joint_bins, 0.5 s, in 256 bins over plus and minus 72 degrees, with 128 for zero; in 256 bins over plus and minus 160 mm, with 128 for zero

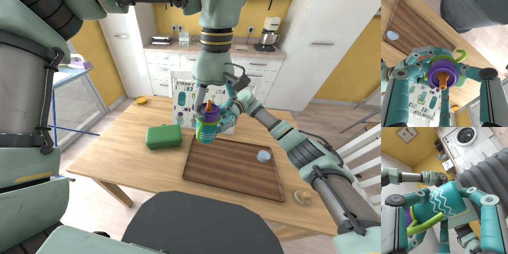R joints 71 15 -64 68 -66 123 -62, 407 26 322, -82 57 0, -50 -71 -50, 66, tips 0 -41 146, 34 20 146, -38 21 147. L joints 131 17 -99 99 -85 108 -159, 400 29 399, 0 0 -100, -92 39 0, 55, tips 0 32 146, 31 -22 146, -33 -17 146. Torso joints 320. Base. Camera 107 17 609, 71 15 -69, 21 -98 0

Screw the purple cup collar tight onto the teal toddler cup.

128 129 129 129 129 126 130 91 128 128 128 128 128 128 128 128 128 128 128 128 127 128 129 124 72 128 128 128 128 130 128 128 127 128 128 128 128 128
